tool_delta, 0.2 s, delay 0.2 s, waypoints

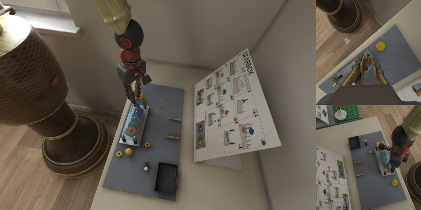R -69 509 397, -1 100 0, 72 1 69, 20. Base. Camera 606, 5 82 57, 100 -6 0

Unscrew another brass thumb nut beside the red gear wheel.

R499500500500499539508 B501500500
